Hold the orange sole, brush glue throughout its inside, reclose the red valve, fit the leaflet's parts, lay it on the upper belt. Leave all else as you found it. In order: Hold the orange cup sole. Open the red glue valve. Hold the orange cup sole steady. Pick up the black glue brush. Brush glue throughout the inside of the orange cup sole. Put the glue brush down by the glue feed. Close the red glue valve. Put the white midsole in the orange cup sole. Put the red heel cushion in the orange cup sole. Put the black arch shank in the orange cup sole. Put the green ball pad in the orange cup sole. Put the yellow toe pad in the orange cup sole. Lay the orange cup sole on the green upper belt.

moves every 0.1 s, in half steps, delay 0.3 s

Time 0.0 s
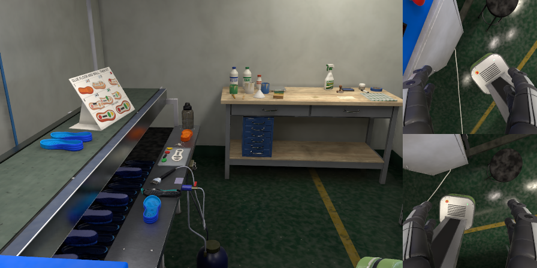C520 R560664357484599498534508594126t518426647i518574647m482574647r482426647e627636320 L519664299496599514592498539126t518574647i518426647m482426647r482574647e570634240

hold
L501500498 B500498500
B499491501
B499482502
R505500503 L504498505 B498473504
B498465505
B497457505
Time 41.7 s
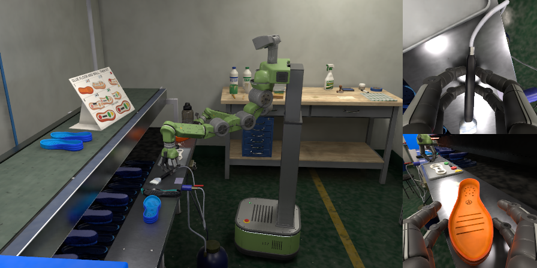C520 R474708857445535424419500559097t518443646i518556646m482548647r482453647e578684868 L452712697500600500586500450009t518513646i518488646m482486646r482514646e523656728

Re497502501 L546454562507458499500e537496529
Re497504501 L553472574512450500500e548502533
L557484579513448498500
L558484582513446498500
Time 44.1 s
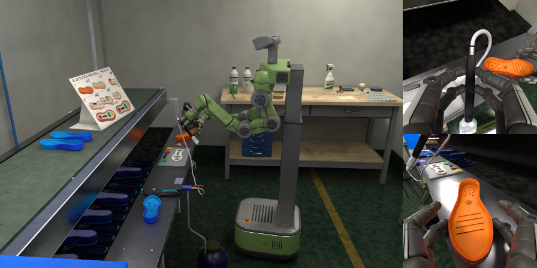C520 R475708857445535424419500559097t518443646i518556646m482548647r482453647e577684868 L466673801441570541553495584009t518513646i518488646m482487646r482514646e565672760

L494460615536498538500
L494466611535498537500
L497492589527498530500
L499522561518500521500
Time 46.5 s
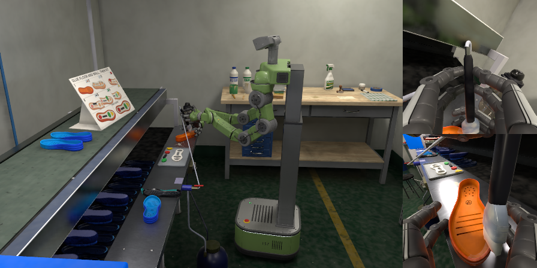C520 R474708856445535424419500559097t518443646i518556646m482548647r482453647e577684868 L463672856423506563557462573010t519510645i518484646m482486646r482513645e570688769

L492490485
L498492499
L503496520503504499500
L509498537508504498500
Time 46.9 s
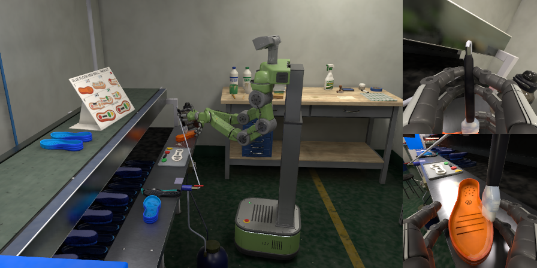C520 R475708857445535424419500559099t518443646i518558646m482548647r482453647e577684868 L459672851420508560556470578009t519511645i518485646m482486646r482513645e568687769

L520496543511506497500
L528494540511510497500
L533494536510512499500
L530490532507510499500
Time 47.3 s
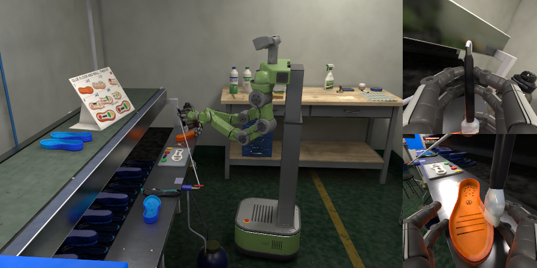C520 R474708857445535424419500559100t518443646i518559647m482548647r482454647e577684868 L460672854421507561556467576009t519511645i518485646m482486646r482513645e567687770

L520490529
L505490523
L489490517498502504500
L475490509496500503500
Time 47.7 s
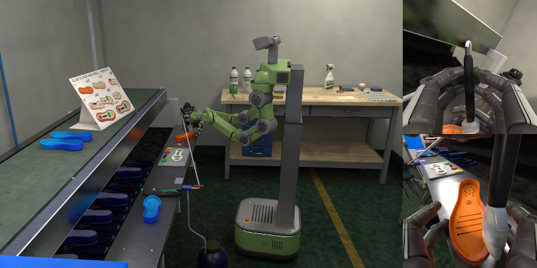C520 R474708856445535424419500559100t518443646i518559647m482548647r482454647e577684868 L466672857424506565558461572010t519510645i518484646m482486646r482513645e570688769

L468488501493496505500
L467488494489496508500
L475486484489498508500
L484488475489500508500
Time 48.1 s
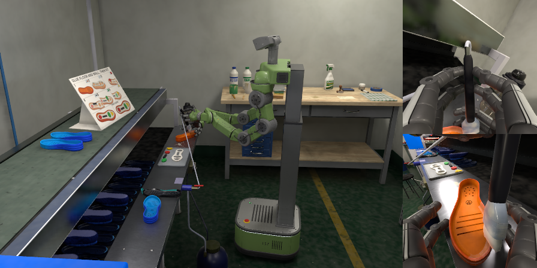C520 R474708856445535424419500559100t518443646i518559647m482548647r482454647e577684868 L463673856423507563557463574010t519510645i518484646m482486646r482513645e569687769

L498490474492502507500
L508492477494504506500
L508496486
L504496493
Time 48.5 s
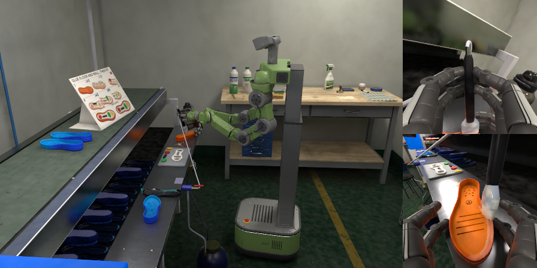C520 R475708857445535424419500559100t518443646i518559647m482548647r482454647e577684868 L458672851421508560556471577009t519511645i518485646m482486646r482513645e568687769

hold
hold
hold
L495498497498500504500
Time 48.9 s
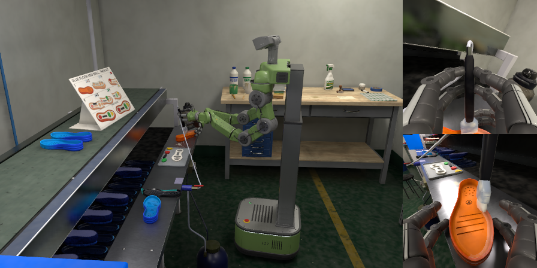C520 R475708857445535424419500559100t518443646i518559647m482548647r482454647e577684868 L459671848422508562558473577009t519511645i518486646m482486646r482513645e569687767

L489498492495502504500
L485496478494502506500
L485494465493504508500
L481496460493504508500
L476496464493504508500
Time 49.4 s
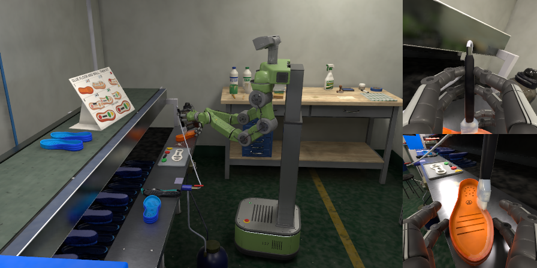C520 R475708857445535424419500559100t518443646i518559647m482548647r482454647e577684868 L458671847422507562559475577009t519511645i518486646m482486646r482513645e569687767

L474496472491504509500
L475496475487504511500
L483496473485506510500
L494496469486510508500
